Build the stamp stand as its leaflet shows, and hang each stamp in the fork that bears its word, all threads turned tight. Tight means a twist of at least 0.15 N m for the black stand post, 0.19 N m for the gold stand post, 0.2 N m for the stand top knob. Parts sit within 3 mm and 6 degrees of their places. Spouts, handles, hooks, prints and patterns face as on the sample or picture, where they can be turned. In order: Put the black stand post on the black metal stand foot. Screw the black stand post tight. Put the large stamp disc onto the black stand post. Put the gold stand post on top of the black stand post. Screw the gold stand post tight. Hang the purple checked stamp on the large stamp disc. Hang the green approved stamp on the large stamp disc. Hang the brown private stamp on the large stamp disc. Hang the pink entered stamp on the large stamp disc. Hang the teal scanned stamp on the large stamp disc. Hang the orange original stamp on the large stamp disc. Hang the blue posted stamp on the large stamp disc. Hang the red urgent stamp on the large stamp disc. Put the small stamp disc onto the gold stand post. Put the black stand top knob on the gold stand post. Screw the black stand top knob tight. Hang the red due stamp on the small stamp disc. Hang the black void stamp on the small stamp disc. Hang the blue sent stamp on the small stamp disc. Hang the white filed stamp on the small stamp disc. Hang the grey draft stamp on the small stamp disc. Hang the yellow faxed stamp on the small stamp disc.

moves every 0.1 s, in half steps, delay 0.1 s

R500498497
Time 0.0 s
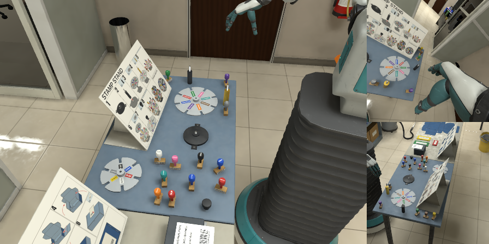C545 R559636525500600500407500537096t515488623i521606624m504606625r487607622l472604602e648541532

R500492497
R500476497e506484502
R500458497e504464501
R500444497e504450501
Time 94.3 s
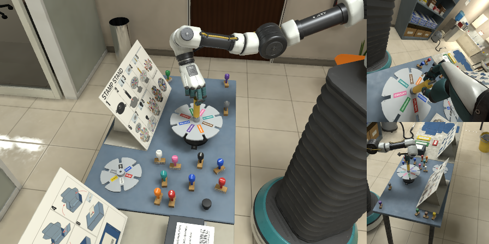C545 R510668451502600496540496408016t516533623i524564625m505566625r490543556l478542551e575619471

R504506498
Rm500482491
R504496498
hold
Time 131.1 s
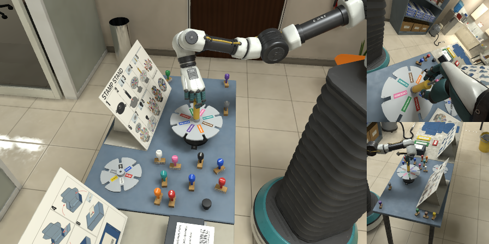C545 R510670450500600500527500404022t515528624i524565625m506566626r490540566l479539559e579627472

R506496500500592500500t502516495i498493498m499491496r500500498l500500498
R504496498500600500500t503527489i498487495m499485493r500500497
R504496498500608500500t503527489i498486495m499484493l501500497
R503496497500608500500t503528488i498484495m499482492r500500497
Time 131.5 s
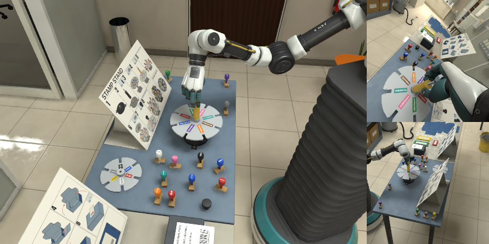C545 R510670450500600501468501405018t515532624i524564625m506565625r490540564l479539558e591643478

R503496497500610500500r500500497l501501498
R503496497500608500500t503527489i497485495m500483493r500500497l500500498
R503496497500610500500t503525490i497487495m500485493r500500497l500500498
R503496497502610501500t502522492i498488496m500487495l500500498
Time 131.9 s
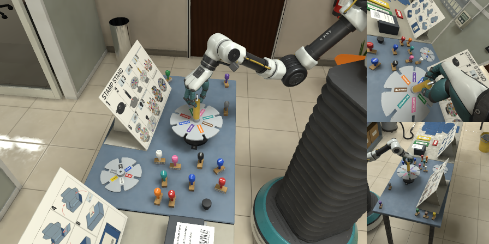C545 R511670450501600500413500452017t515532624i524564625m505564625r490540561l479540555e603653471

R501496498503610500500t502520493i498489496m500489495r500501497l500501498
R501496498503608500500t501518494i498490497l500501498
R501496498501608498500t501516495i498491498m500490496
R501496498501608498500t500511497i499494498m500493497r499501499l500501499
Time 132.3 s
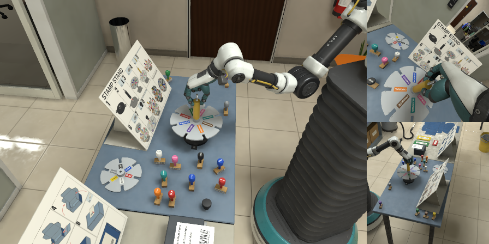C545 R511670449501600499403501524017t515531624i524564625m506564625r491541557l479541552e607653454

R503496500501610498500l500501499
R503496500502608501500r499501499
R503496500502608501500t501513496m500492497r500502499
R501496498500602500500t501516495i498492498m500491497
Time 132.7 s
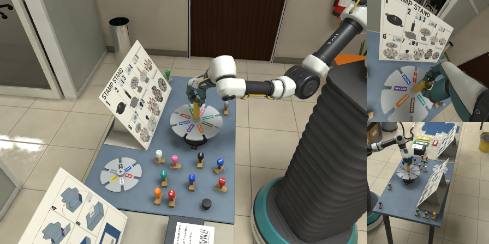C545 R510670449501600499445501583018t515531624i524564625m506564625r490542556l478542551e600644445

R502496501500590500500t502520493i498490497m500489496
R502496501500572500500t502520493
R504496501500530500500t501509498i499496499m500495498
R504496501500486500500t501499500i500501500m500501500
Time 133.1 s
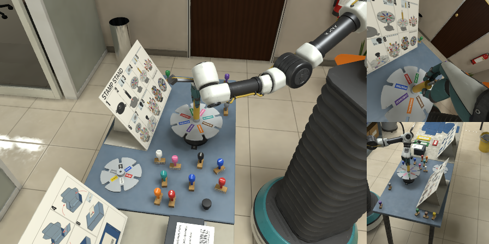C545 R510670449500600500502500600017t514531624i524563625m506564625r490543556l478542551e588629442

R506496500500442500500t501497500i500503500m500503500
R506496500500416500500t500497500i500505500m500504500
R506496500502402501500
R504496498502394501500i500501500
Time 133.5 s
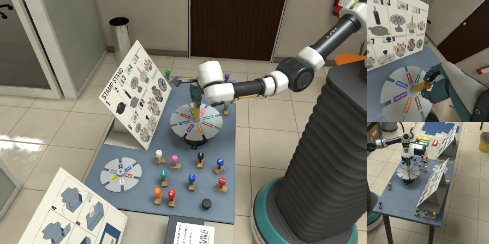C545 R510670449501600499474501597024t515527624i524566625m506567625r490543556l478542551e594637443

R504498498502392501500t500499500r500499501l500499501
R504498498500392500500t500498500i499500500r500499502
R503496500500392500500r500498506l501498505
R503496500500390500500r500499504l501499504
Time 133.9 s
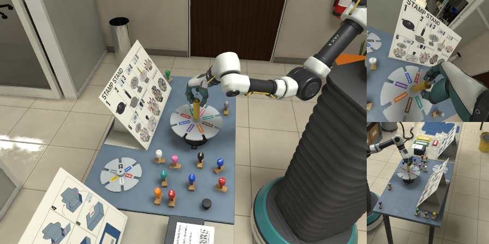C545 R511670449501600500417501555027t515526624i524568625m506569626r490542557l478541552e605650448

R503496500500390503500i500501500r500497504
R503496500499392502500r500498503l500500502
R503496500500392500500r500499503
R504498501500392500500l500500502
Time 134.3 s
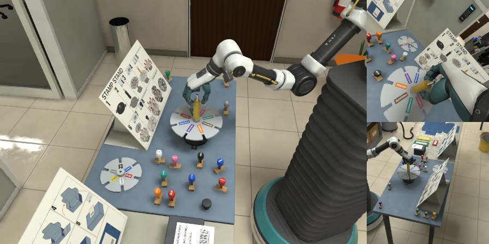C545 R511670449500600500401500484028t515525624i524568625m506569626r490539562l479540556e606654462

R502496501500390500500r500500502l500500502
R502496501498390499500r500501502
R502496501498392499500
R502496501498394499500l501500501
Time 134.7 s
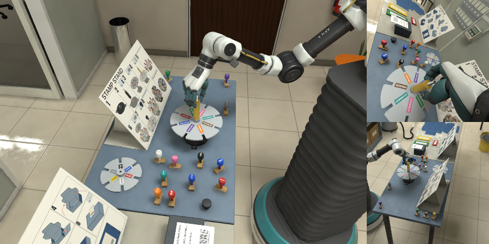C545 R510670450499600501439500421029t515525624i524569625m506569626r490539565l478540558e597649477

R502496501498398499500
R500494500500404500500
R501496498500416500500
R503494497500428500500
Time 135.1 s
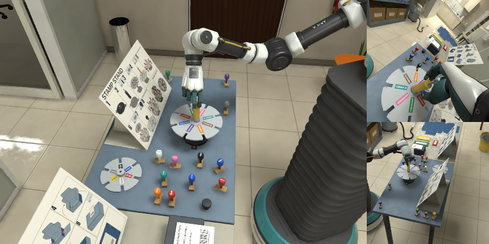C545 R510670450500600500503500400029t515525624i524569625m506569626r490540566l479540559e584634476

R504494498500450500500
R506494500502474501500
R504496501502492501500
hold
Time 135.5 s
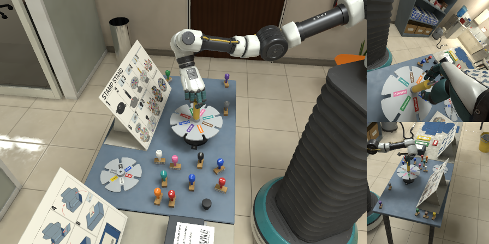C545 R510670450500600500539500408029t515525624i524569625m506569626r490540566l479540559e576621470

R504496498
hold
hold
R504496498500520500500t500505500i500496500m501495500
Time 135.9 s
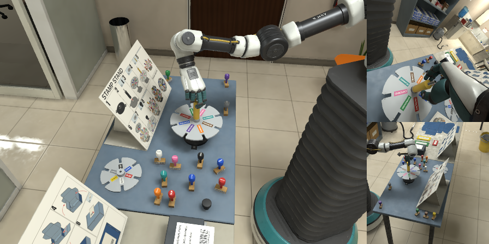C545 R510670450500600500540500408029t515525624i524569625m506569626r490540566l479540559e576621470

R503496500500544500500
R504498501500566500500t500505500i500496500m500495500
R504496501500580500500t500501500i500501500m500498499
R506496500500590500500t502513496i499494498m499492496r500500498l500500499
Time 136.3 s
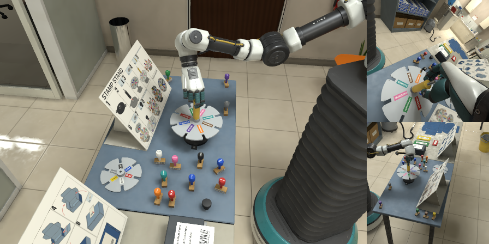C545 R510670450500600500515500401022t515529624i524566625m507566626r490540566l479540559e581631474

R506496500500600500500t503524491i498488496m499486494r500500497l500500497
R505496497500606500500t504530487i498485495m499483492
R504496495500610500500t505528488i498485495r500500497l500500498
R503496497499610502500m499482492r500500497l501500498
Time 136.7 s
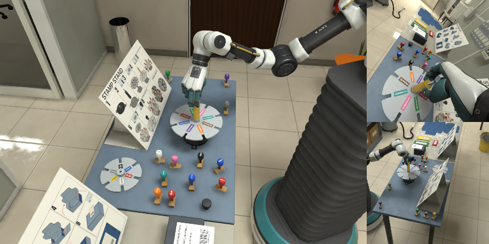C545 R511670450500600501451501413017t513532623i524564625m506566625r490540563l479540557e595646478

R501496498500610500500t508528488r500500497l501501498
R501496498500608500500t510526489i497488496r500500497l500501498
R500496500503608500500t512524491i497490497m500483493r500500497l500500498
R502496501500470500500t515524491l500500498
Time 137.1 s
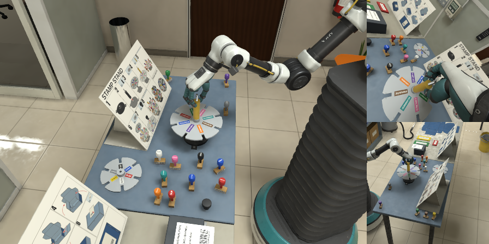C545 R511670449501600499405500468015t507533623i525561624m505566625r491540560l479541554e605654466

Rt516524491m500485494r499501498l500501498
Rt517525490i497489496
Rt512525490i497487495m500487494l500501499
Ri497485495r500501499
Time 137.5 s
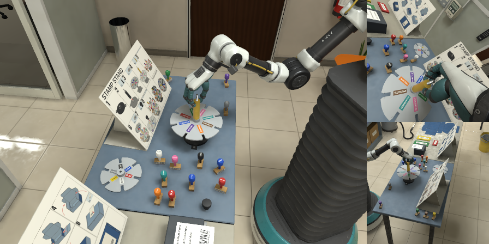C545 R510670450501600499410500457016t514532624i525565625m505563625r490541557l478541552e603653470

R506498492502502501500t505515495i498491497m500493497
R506496490502502501500t501503500i500498500m500499500r500500501
R506496490502500501500t500498500i500502500m500502500r500499501
Rt501497500i500504500m500503500
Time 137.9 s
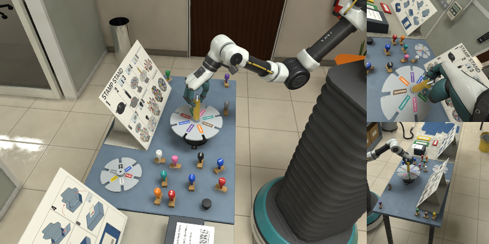C545 R511670450500600500410500457018t513531624i525565625m505563625r490541557l478542551e604654469

Rt502496499i500505500m500504499
Ri500502500
hold
Rt500498500r500500502l500499501
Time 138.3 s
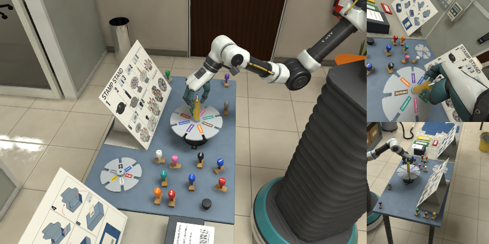C545 R511670448500600500410500456027t514527623i525570625m505568625r490540557l478542551e604654468

Rt500498501m501500500
R502496501t501499501i499500500r500501504l500498505
R502498501r500500504
hold
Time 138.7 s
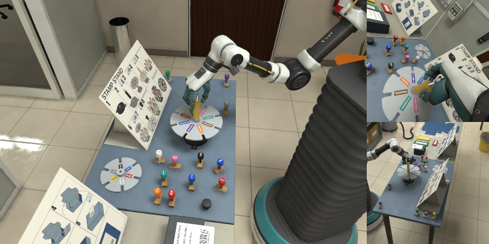C545 R511670449500600500410500456029t514525624i524569625m506569625r490541560l478540554e604654469

Rr500500502l501500502
R501496498r500500502
Rt500499500r500500502l500500502
Rt500503500i500497500m501498500r500500502l500500502
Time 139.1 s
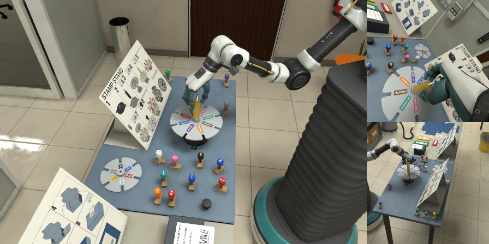C545 R511671449500600500410500456029t515525624i524569625m506569625r490541564l479539558e604654469

Rt500504500i500496500m501496500
Ri500496500
Rt500504500i500496500m500499500
Ri500496500m500501500
Rt500499500i500496500
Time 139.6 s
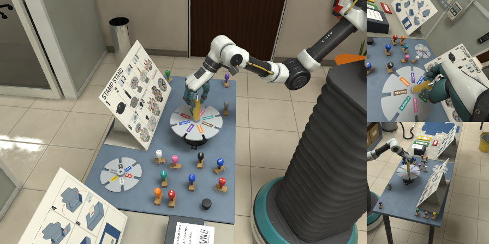C545 R511670449500600500410500456021t515529624i524564625m507567625r490541566l478539559e604654469

Rt501508498i499496499m499495499
Rt502519494i498492497m499490497r500500497l501500497
R503496500t502519494
R502494501502506501500t502521492i499490496m500490496r500500497
R500494503502512501500t502521493i499490497r500500497l501500498
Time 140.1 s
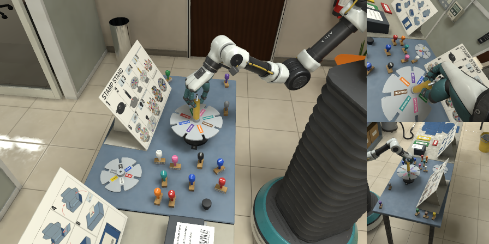C545 R511670449500600500410500457018t515531624i523563625m506565625r490541563l479539557e604654469

R502494501500520500500t502523492i498488497m500488496l500500498
R502494501500526500500t503526490i498487496m499487495r500500497l500500498
R502494501500532500500t504529488i497486495m499485494r500500497l500500498
R502494501502534501500t505530487i497486494m499485493l500501498
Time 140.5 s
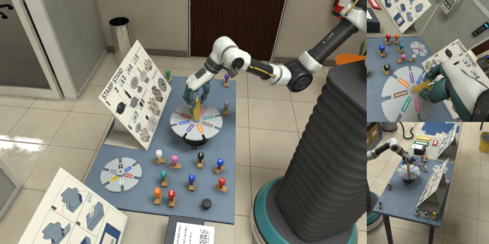C545 R511670449500600500405500469017t514531624i524562625m506565625r490540560l479539554e605654466

R502494501502534501500r500501498l500501498
R500494503502534501500m499484493
R500494503500528500500
R500494506501520498500t511529488r499501499l500501499
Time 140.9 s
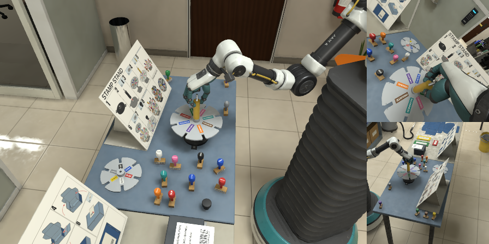C545 R511671449500600500400500491016t510532623i524560624m506566625r490541557l479540552e607654461

R500492506503516500500
R502492504502514501500
R502492504502514501500t513530488r500501499
R503496500500498500500
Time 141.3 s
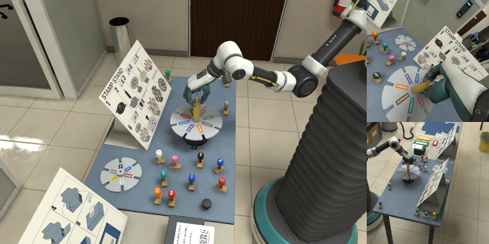C545 R511671449500600500400500500016t509532623i524560624m506566625r490542557l478541551e607654458

hold
Rt513530487
hold
hold
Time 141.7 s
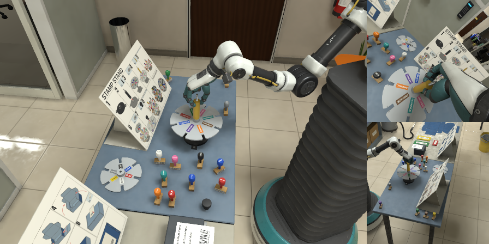C545 R511671449500600500400500498016t512532624i524560624m506566625r490543556l478541551e607654459

R502494504t508520493i498492497m500489495
R501494508t502505499i499498499m500497499
Rt499498500i500502500m500501500
Rt499497500i500503500m500503500
Rt499496500i500504500m500505500
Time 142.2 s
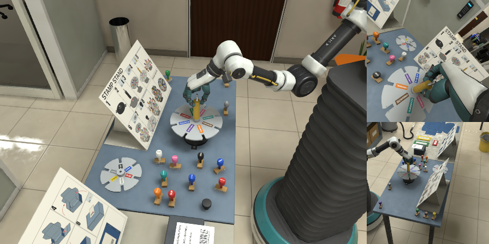C545 R511670449500600500400500498021t513529624i525563625m506567625r490543556l478541551e607654459

Rm500503500
Rm500499500
Rm500498500
hold
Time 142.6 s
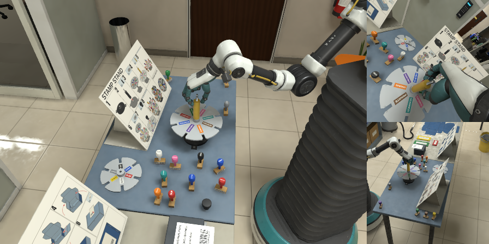C545 R510670450500600500400500498026t512526624i525567625m506569625r490543556l478541551e606654459

R505496494
R504496493
Rt500499500r500500501
Rt502498500i499501500r500498503l500499504
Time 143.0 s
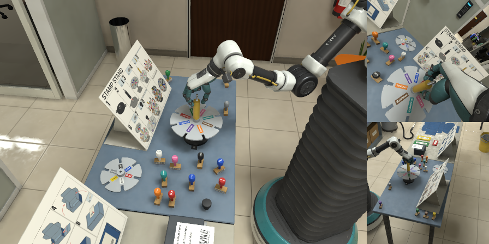C545 R511670449500600500400500498026t512526624i525567625m506569625r490543556l478541551e607654459

Rr500498506l500499503
Rt502499500i499502500r500499504l501498505
Rt502505500i500497501m501495500r500499507l501499506
Rt501505500i500497501
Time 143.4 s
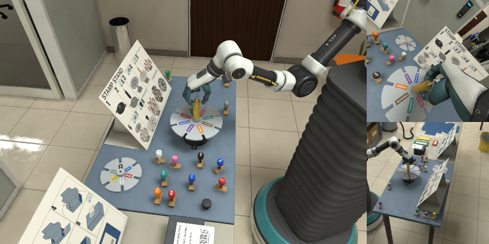C545 R511670449500600500400500498028t514525624i524568625m506569625r490541562l479539556e607654459

Ri500496500m500495500r500500503
Rt500503501i500494500m500501500
R504496498t500499500
Rt501504499i499498499m500495498
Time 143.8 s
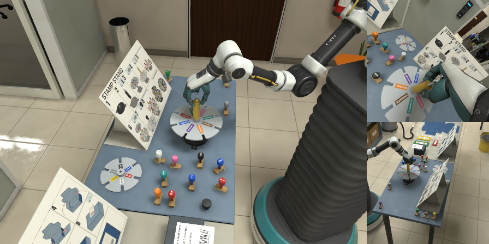C545 R510670449500600500400500498021t515529625i524563626m506567626r490540566l479539560e606654459

Rt502516495i498493497m499489497r500500498l500500498
Rt503524491i498488495m499486494r500500497
Rt503525490i498486495m499486494r500500497l501500497
R504496501502508501500r500500497
R503494503502516501500t503525490m500486494r500500497l501501498
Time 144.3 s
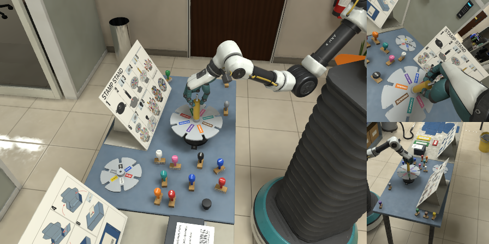C545 R511670449500600500400500498017t515531624i524562625m506565625r490540563l479540558e607654459

R503494503500526500500t503528489i497485495m500484494r500500497l500500498
R502494501500532500500m499483493r500500497l500500498
R502496501500538500500t505528488l500500498
R503496503502538501500r500501497l500501498
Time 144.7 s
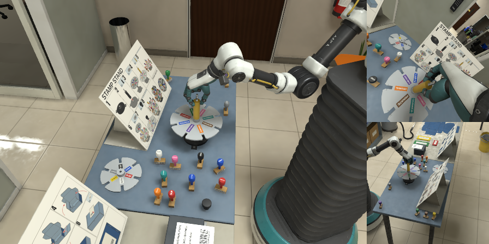C545 R510670449500600500401500513017t512531624i524562625m506565626r490540560l479540555e607654456

R502494504502530501500
R503494505501520498500t509528488i498487495m500482492l500501498
R503494505501516498500
R503494505501514498500r499501499
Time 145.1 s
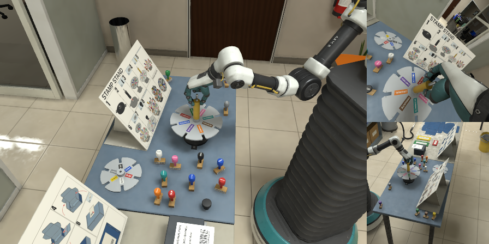C545 R510670448500600500405500532016t510532623i524560625m506566626r490541557l478541552e607652452

R505494504502514501500
R505494504502514501500t511528488r500502499
R503494505502512501500
R503496500500500500500
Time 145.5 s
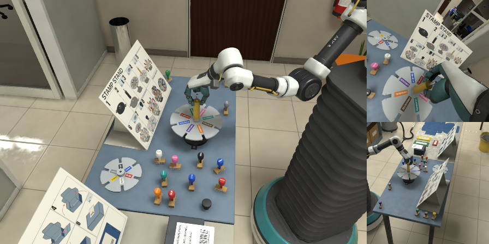C545 R510670448500600500408500539016t509532623i525560625m506566626r490542556l478541551e607652451

Rt513528488m499481491
hold
hold
hold
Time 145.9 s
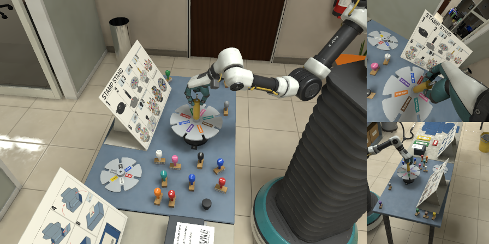C545 R510670448500600499408500538016t510532623i525560625m506566626r490543556l478541551e607652451

Rt513527490m499482492
R505496504t507513496i498495498m500491497
R505494507t499500500i500501500m501500500
Rt499498500i500502500m500502500
R505496507503502500500t499496500i500504500m499504500
Rt501493500i500507500m499506500r500499502l500499502
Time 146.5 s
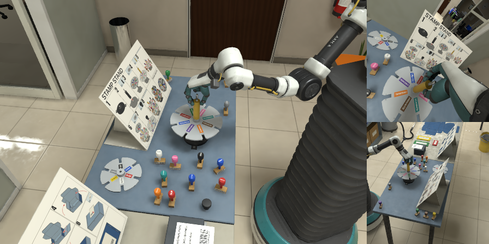C545 R510670449500600500408500539020t510530624i525563625m507568626r490543556l478541551e607652451

Rt503493501i499507500m500503500r500499504l501497503
R501496498t504496501i498505500m500499500r500497505l500499505
R500486497t503498500i499503500m500499499r500499506l500499503
R500470500t502499500i500501500l500500502
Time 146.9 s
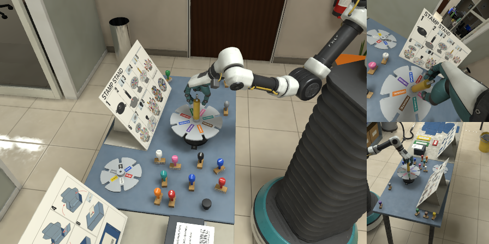C545 R511670450500600501408500539033t513523624i524571625m506572626r490541560l479539555e607652451

R499456520500504500500r500501503l501500502
R495450553500512500500r500500502
R496460586500522500500l500500502
R507478607500530500500r500499501l500500502
